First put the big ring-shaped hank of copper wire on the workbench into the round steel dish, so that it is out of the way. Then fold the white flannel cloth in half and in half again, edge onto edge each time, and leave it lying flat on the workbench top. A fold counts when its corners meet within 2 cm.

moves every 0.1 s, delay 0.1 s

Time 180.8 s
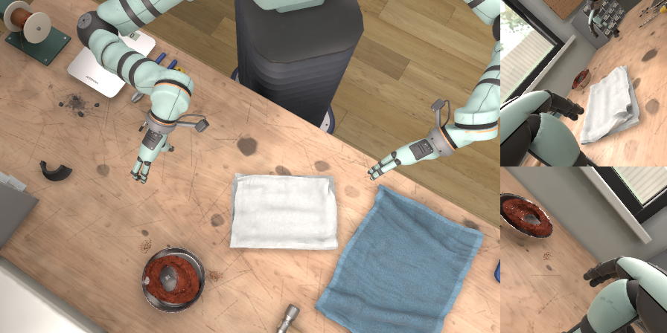C574 R445725316493599490439488422081t513489603i518589604m503590605e410703390 L578724314475596488587528540081t513511603i517412605m503411606e648695389

hold
hold
hold
hold
hold
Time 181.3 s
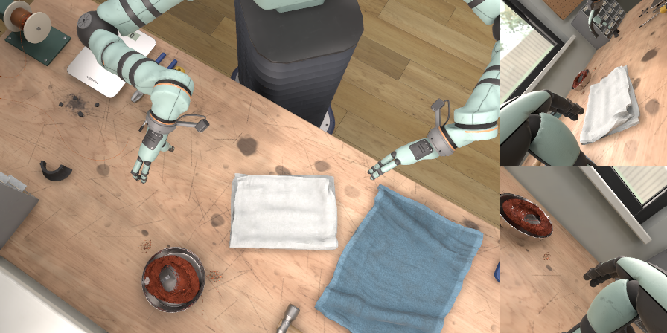C574 R445725316493599490439488422081t513489603i518589604m503590605e410703390 L578724314475596488587528540081t513511603i517412605m503411606e648695389

hold
hold
hold
hold
hold
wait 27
done
